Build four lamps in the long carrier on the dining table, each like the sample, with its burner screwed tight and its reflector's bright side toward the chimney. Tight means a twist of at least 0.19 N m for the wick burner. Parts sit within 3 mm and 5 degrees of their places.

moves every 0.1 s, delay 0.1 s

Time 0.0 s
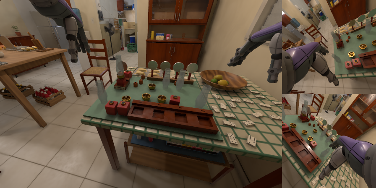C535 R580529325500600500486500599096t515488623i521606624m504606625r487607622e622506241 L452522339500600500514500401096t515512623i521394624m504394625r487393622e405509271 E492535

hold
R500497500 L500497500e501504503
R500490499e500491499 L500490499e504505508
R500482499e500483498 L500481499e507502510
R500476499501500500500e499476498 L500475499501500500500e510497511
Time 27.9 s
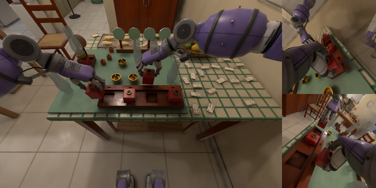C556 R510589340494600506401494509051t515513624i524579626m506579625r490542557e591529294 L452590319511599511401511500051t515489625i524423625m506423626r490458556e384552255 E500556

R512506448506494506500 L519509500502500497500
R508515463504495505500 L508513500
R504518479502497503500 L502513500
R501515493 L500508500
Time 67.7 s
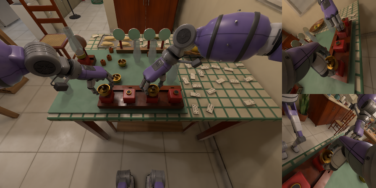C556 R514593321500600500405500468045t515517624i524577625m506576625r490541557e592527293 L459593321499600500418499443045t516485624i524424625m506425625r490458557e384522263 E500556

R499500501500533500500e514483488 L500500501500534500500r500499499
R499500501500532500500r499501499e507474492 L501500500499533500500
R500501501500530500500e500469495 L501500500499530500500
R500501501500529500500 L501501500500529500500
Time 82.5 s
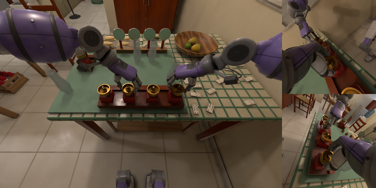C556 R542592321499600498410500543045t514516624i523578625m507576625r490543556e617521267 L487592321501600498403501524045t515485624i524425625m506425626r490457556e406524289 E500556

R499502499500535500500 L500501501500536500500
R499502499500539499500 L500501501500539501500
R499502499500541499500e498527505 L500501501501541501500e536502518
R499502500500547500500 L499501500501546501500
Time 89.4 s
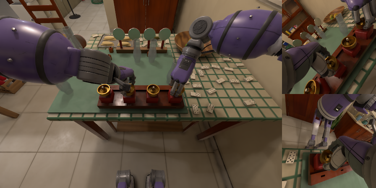C556 R541592321500600500438500422046t515516624i524577626m506576625r490540560e598530288 L486592321499600500453499412045t515485625i524424625m507427625r490460561e405518287 E500556

R500500501499536501500r500501498 L500501500499537500500r500499497
R500500500499532501500 L500500500499531500500
R500500500500527500500 L500500501500526500500e507489502
R499500500500524500500r500501499 L500500501500523500500r500499499e497514502
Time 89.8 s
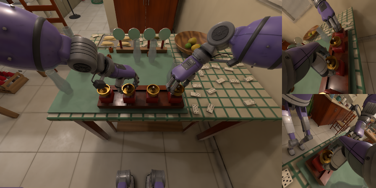C556 R541592321500600499408499461046t515516624i524577626m506576625r490541558e608529279 L486592321499600500416499446045t516485624i524424625m507426625r490459557e406507285 E500556

R499500500500524500500 L500500501500524500500
R500500500500525501500e512494483 L500500501500526500500
R501501500500532500500r500501499 L499501500500533501500
R501501500500538500500e511488482 L500500500500539500500
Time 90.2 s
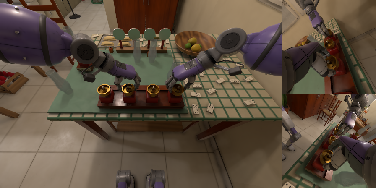C556 R541592321500600499400500501045t515516625i524577626m506576625r490542557e613527272 L487592322500600500402500481045t516485624i524424626m507426625r490458556e404515286 E500556

R500501500500541500500 L500501499499542500500
R500500500500539500500 L500500499500540500500
R499501500499538500500e506506490 L500500500500539500500t501465490r500499500e525510517
R499501500499538500500e505518493 L500500500500538501500
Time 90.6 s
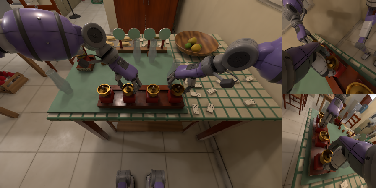C556 R541592321500600500415500553045t515516625i524577626m506576625r490543556e618523265 L487592321500600500407500537045t516485624i524424626m507426625r490458556e409525291 E500556

R500501500500542500500e500526499 L500501500501542501500
R501501500500546500500 L500501500501545501500
R501501501500550500500e488517520 L499500500501549501500
R500501501500555499500 L499501500501554501500
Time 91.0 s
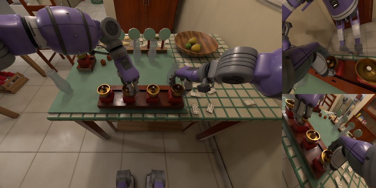C556 R541593321500600499458501591045t514516624i524577626m506576625r490543556e618531265 L487593321501600500443500582045t516485624i524424626m507426625r490457556e421528298 E500556

R500501501500551499500 L499500500500550501500e539497511
R500501501500541499500 L499500501500540501500
R500501500500525499500 L499500501501524501500
R500501500500511499500
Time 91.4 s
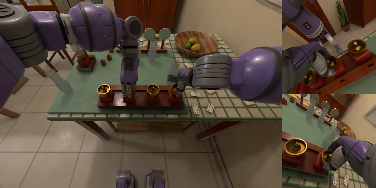C556 R541592321499600500525501597045t514516624i524577626m506576625r490543556e609536277 L487592321500600499508501600045t515485624i524424626m507426625r490457556e437528303 E500556

hold
L499501501501500500500
hold
Rt504531492i498486497m500485496 Lt501470493i499516497m499515496
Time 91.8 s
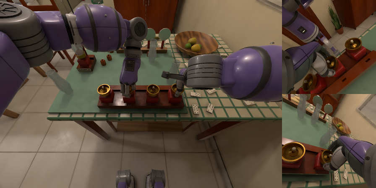C556 R541593321499600500534500594045t514516624i524577626m506576625r490543556e607537280 L487593320500600499517501599045t515485624i524424626m507426625r490457556e438528304 E500556

R500500501500499500500t502513498i499494499m500494499 L499500501501499500500t500487498i500507499m500506498
R500500501500498500500t500499500i500501500m500501500 L499500501501498500500t500501500i500499500m501500500
R500500501500497500500t500499500 L500500501501497500500m501499500
R500501500500497500500t500499500i500502500m500502500 L500501501501496500500t501502500i499498500m500499500
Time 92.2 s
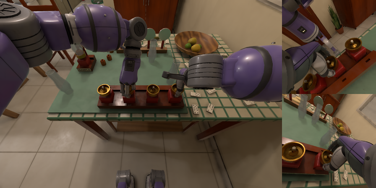C556 R542593321499600500532500595049t515514625i524578626m506577626r490543556e607537279 L487592320500600499515500599048t515486624i524422626m507424626r490457556e438528304 E500556

R500500500500489500500t500499500i500502500m500502500 L500501501501488500500t501502500i499498500m500499500
R500500500500478500500t500497500i500504500m500504500 L499501501500477500500t501504500i500496500m500496500e485500497
R500500500500464500500t500491500i500509500m500509500r500498505 L500500501500463500500t500507500i500491500m500490500r500502504
R500501499499451500500t500493500i500507500m500507500r500497506e525489464 L500500501500451500500i500493500m499489499r500503506e462499489
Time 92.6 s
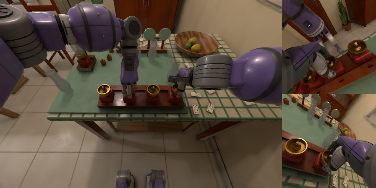C556 R542593321500600500517500599053t514512625i524580626m506580625r490543556e610536276 L487593321500600500499500600053t515489624i523420626m507421626r490457556e435528303 E500556

R500500499499449500500t500497500i500504500r500497507 L500500500500449500500t500503500i500496500r500503507
R500499500500451501500r500499505e514487477 L500499501500451500500m500499500r500501506
R500500501500454502500t501501500r500500504 L500500501500455499500e461495481
R500500501500457502500 L499500501500458499500
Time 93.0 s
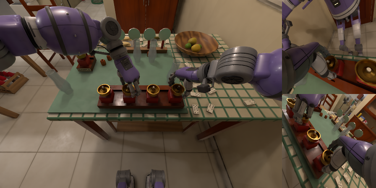C556 R541593321501600499443501582065t514506625i524587626m506586625r490540564e618531264 L487592321499600500429499570066t515494624i524413626m506412625r490460564e420528297 E500556

R500499501501459501500 L499500500500459499500t500499500m500501500r500500501
R500500501501460500500 L499500500500459499500e474488482
R499500501500457500500 L499500500500457500500
R499500500500455501500 L500500501500456500500e488468486
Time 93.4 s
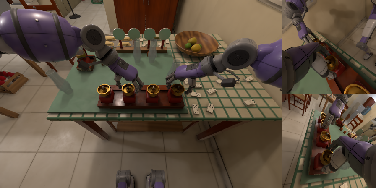C556 R542593321501600500407501536065t515506625i524587626m506587625r490540566e618530265 L487592321499600500402499518065t515493624i524413626m506413625r490460566e407524290 E500556

R498499499500459502500 L500499500500460499500
R499499499500467501500 L500499500500468499500
R500501499500474500500 L500501499500474500500e506477498
R500500500500475500500 L500500499500475500500e499493497
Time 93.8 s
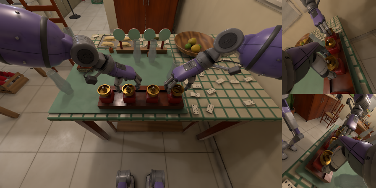C556 R541593321499600499401499488065t515506625i524587626m506587625r490540566e612533274 L486594322499600500405499470065t515493624i524413626m506413625r490460566e404512286 E500556

R500501500500473500500 L500500499500473500500
R499499500501468500500 L499499501500467500500
R499501499500463500500 L499500501500462500500
R500500500500458499500e472501526 L499499501501457499500
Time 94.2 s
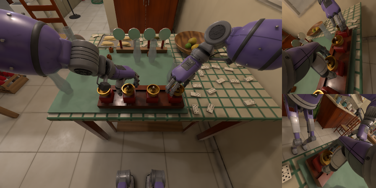C556 R541592321499600500417499444065t515506625i524587626m506587625r490540566e606534281 L486593321499600499428499430065t515493624i524413626m506413625r490460566e403512285 E500556

R500500500501451500500 L500499501501450499500
R500500500501446500500e465496527 L500500501501445500500e533512526
R500501499500443500500 L500501500500443500500
R501500500501446499500e469487520 L500500499500446500500e547509526
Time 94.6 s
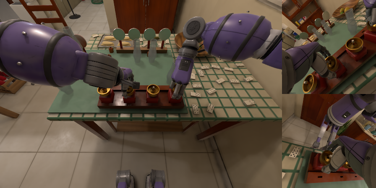C556 R541593320499600499475499403065t515506625i524587626m506587625r490540566e593534292 L486593321500600500493500400065t515493624i524413626m506413625r490460566e409520291 E500556

R500500500501455499500e475481515 L500500498500454501500
R500499500501467499500e482479510 L500500499500467501500
R501500500500484500500 L500501499500484501500
R501500500500495500500 L500500500500495501500
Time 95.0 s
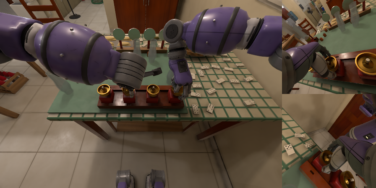C556 R541593320500600500533500406065t515506625i524587626m506587625r490540566e583528298 L486593321501600501549500413065t515493624i524413626m506413625r490460566e425523300 E500556

hold
hold
R499500500500502500500t500504500i500496500m500495500 L500500500500501500500t500496500i500503500m500505500
R499500500500503500500t500509500i500491500m500490500 L500500500500502500500t500490500i500509500m500510500
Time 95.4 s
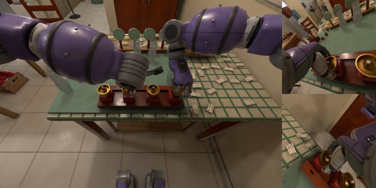C556 R541593320499600499534500406065t515506625i524587626m506586625r490540566e583527298 L486592321500600500550501414065t515493624i524413626m506413625r490460566e426524300 E500556

Rt500511500i500489500m500488500 L500500500500502500500t500488500i500511500m500512500
R500500500500502500500t500511500i500488500m500489500 L500501500499502500500t500489500i500511500m500512500
R500500500500502500500t500498500i500495500m500495500 L500500500500502500500t500503500i500505500m500505500
R500500500500505500500t501511498i499495499m500495498r500500499 L500500500500505500500t500494499i500503499m500503499
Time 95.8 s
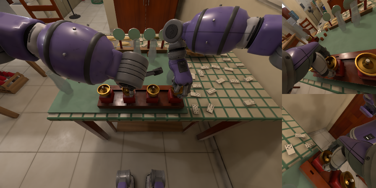C556 R541593320499600499531500405048t515513625i524577626m506576626r490540566e583528298 L486593321500600500548500412048t516487625i524423626m506424626r490460566e426524300 E500556

R500501501500515500500t502525495i499490498m500490496r500500497 L500501500500516500500t501479496i499508498m500508497r500499498
R500500501500528500500t503536490i498485496m499485494e512502494 L500501501500528500500t502465492i499513497m499513495r500500497
R500500500500542500500t503534492i498484497r500500497 L499500502500542500500t502464491i498515497m499515495e465489482
R500500501500552500500t504535491i498481496m499482495r500500497 L500500502500552500500t501463490i498517496m499517494r500500497
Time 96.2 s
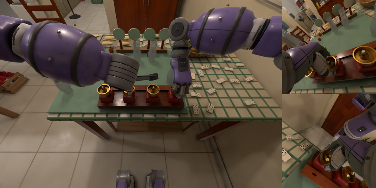C556 R541593320500600500503500400045t514516624i524577625m506575625r490540563e585528297 L486593321500600500521500402046t516486624i524425625m506425625r490460564e421522298 E500556

R500500501500556500500e533502479 L500500501500556500500m500517495r500500497
R500500501499557500500t504535490r500500497 L500501501500557500500
R500500501499550500500e533498473 L499500501500551500500r500500497e476486481
R500500501500542500500r500501497 L499501501500544499500e494474489
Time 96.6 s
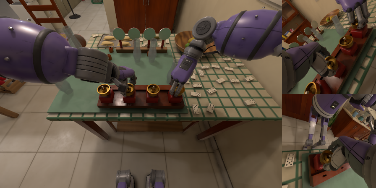C556 R541592321500600499431499428045t514515624i524576625m506574625r490540559e598529288 L486592321499600500446499416046t517486624i523424625m506425625r490460560e405518288 E500556

R500500500500537500500 L500501501499539499500
R500500500500532501500 L499500501499532500500r500499498
R500500500500528501500r500501499 L499500503500527500500e505493502
R500500500500525500500 L500500502500525500500e494517501
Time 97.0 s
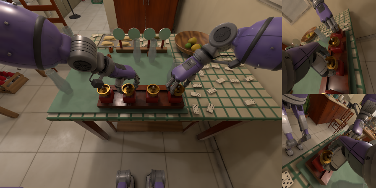C556 R541592321499600500404499471045t515515624i524576625m506575625r490541557e608528278 L486592321499600500411499454046t517485624i523424625m506425625r490459558e405507285 E500556

R499500500500525500500 L499501501500525500500t500465490r500499499
R499500500499528500500r500501499e512493483 L500501500500528500500
R501500500499534500500 L500501500500534500500
R501501500500538499500e511487482 L500501500499539500500m500518494r500499499
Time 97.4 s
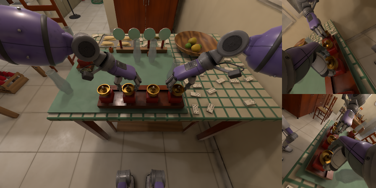C556 R541593321500600499400500510045t514515624i524576625m506574625r490542556e614527272 L487593321499600501400499490046t516485624i523424625m506425625r490458556e403516286 E500556

R500501500500539500500 L500501500499541500500
R500500499499538500500 L500501500499539500500
R500501499499537500500 L500500500500538500500
R500501499500539500500e504519494 L500500500500539500500e529506517
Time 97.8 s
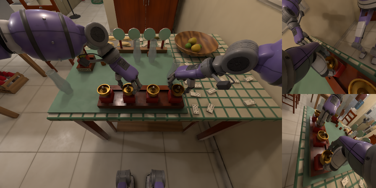C556 R541593321500600499420500560045t514515624i524576625m506574625r490543556e618523265 L487593321500600500411500545046t516485624i523424625m506424625r490457556e409526291 E500556

R500501499500543500500t506535490e501529499 L501501500500542501500
R502501500499547500500e496527508 L501500500500545501500
R501501501499550499500 L500500500500550501500
R501501500499554499500 L500500500500554501500e545500515
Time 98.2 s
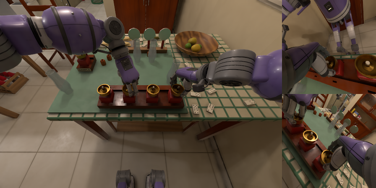C556 R541593321499600499470501595045t515515624i524576625m506574625r490543556e618531265 L487593321501600500453500588046t516485624i524424625m506424625r490457556e422528299 E500556

R500500500500549499500 L500500500500549501500t499465490
R500501500500538499500 L500500500501537501500
R500501500500523499500 L500500500501522501500
hold
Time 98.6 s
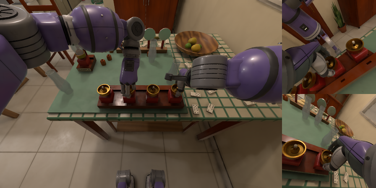C556 R541593321499600500526500596045t515515624i524576625m506574625r490543556e609535278 L487593320500600500509500600046t514485624i524424625m506424625r490457556e436529303 E500556

R500501500499502499500
L501500501500500500500
Lt503465491
hold
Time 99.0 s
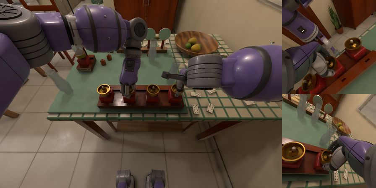C556 R542593321499600500534500594045t515515624i524576625m506574625r490543556e607536280 L487593321500600500516500599046t514485624i524424625m506424625r490457556e438529304 E500556

Rt503527494i498486497m500487496 L500500500t502473494i499514498m500515496
R500501500500499500500t501509499i499495499m500495499 L500500500500499500500t500491499i500505500m500505499
R500501500500498500500t500499500i500501500m500501500 L500500501500498500500t500501500i500499500m500499500
R500500500499497500500t500499500 L500500501501497500500i499499500m500499500
R500500500499496500500t500499500i500502500m500502500 L500500500501496500500t500501500i499498500m500499500e498496500
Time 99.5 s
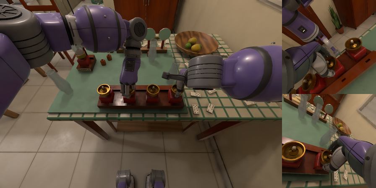C556 R542593321500600500532500595049t515513624i523577625m505576626r490543556e607536280 L487593321500600500515500599049t514486624i524422626m507422626r490457556e438529304 E500556

R500500500500487500500t500499500i500502500m500502500 L500500500500487500500t500502500i499498500m500499500e492497498
R500500500500475500500t500495500i500506500m500506500r500499502 L501500501500475500500t500506500i500495500m500495500r500501502
R500500501500461501500t500492500i500510500m501511500r500499505 L501500501500460499500t501508500i500489500m500490500r500501505
R500501501500450501500t500495500i500507500r500499505e525489464 L500501501500450499500t501506500m500492500r500503506e460500488
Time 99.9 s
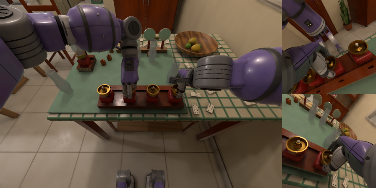C556 R541593321500600499507501600056t515510624i524582625m505580626r490542557e611535275 L487593321499600500489500599057t514490624i524418626m507418626r490458557e435529303 E500556

R500500500500449501500i500503500m501505500r500499506 L499500500500450500500t501502500i500497500m500497500r500502506
R500499500500453501500r500499505e512488480 L499499501500453500500r500501505
R500499501501456501500t500501500i500499500m500499500r500499504 L500499501500456499500r500500504
R500499501501459501500r500499503 L499500501500459499500e468492482
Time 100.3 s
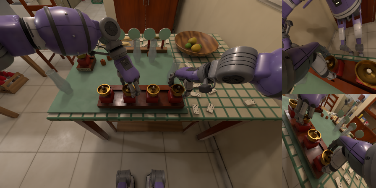C556 R541593321500600499441501581066t515506624i524587626m507588626r490541564e619531264 L487593321499600500427499569066t515494624i524413626m507413626r490460564e419528297 E500556

R500500501500460501500 L499500500500460499500t500499500
R500500501500460501500r500500501 L499500500500460500500
R499500500500458500500e491511516 L499501500500459500500e479483484
R499499500500457501500e495510511 L500500501500457500500e487469487
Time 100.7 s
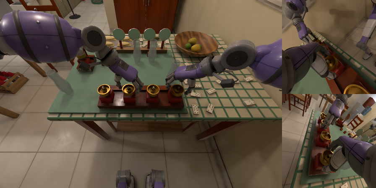C556 R542593321500600499406500535065t515507624i524587625m506587626r490540566e618529265 L487593321499600500401499516065t515493624i524413626m507413626r490460566e407525290 E500556

R499499499500462501500 L500499501500462499500
R499499500500467501500 L500498500500468499500
R499501499500472500500 L499501499500473500500e504477497
R499500500501474500500 L500500499500474500500
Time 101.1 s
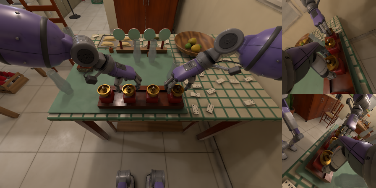C556 R541593321499600499401499484065t515507624i524587625m506587626r490540566e613534273 L486593321499600500406499466065t515493624i524413626m507413626r490460566e404512286 E500556

R500501500501472499500 L500500499500472500500
R500500500500466500500 L500500500500466500500
R500500500500462500500 L499500501500461500500
R499500500500458500500e472500526 L499499502501456499500
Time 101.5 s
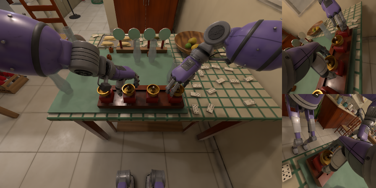C556 R541593321499600499418499442065t515507624i524587625m506587626r490540566e606535281 L486593321499600499429499429065t515493624i524413626m507413626r490460566e403512285 E500556

R500500499501450499500e466492530 L500499501501450499500
R500500499501444499500 L500500500501444500500e535513526
R500500500500442500500 L500500499500441500500e545509529
R500500500500446500500e470487519 L500500499500445500500
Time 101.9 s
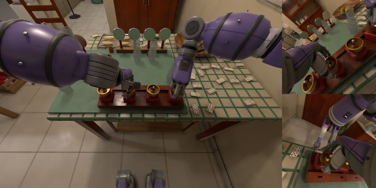C556 R541593320499600500477500403065t515507624i524587625m506587626r490540566e593534292 L486593321500600500494500400065t515493624i524413626m507413626r490460566e410520292 E500556

R501501500500455499500e476483515 L500501499500455501500e541508519
R501501499500470499500 L500501498500469501500
R500498500501485500500 L501498500500485501500
hold
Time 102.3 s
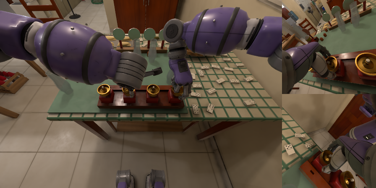C556 R541593320499600499533499406065t515507624i524587625m506587626r490540566e583529298 L486593321501600501550500413065t515493624i524413626m507413626r490460566e425523300 E500556

hold
hold
R500500500500502500500t500505500i500495500m500495500 L500500500500501500500t500495500i500504500m500505500
Rt500510500i500490500m500489500 L500500500500502500500t500489500i500509500m500511500
R500500500500502500500t500511500i500488500m500488500 L500501500500502500500t500488500i500511500m500512500
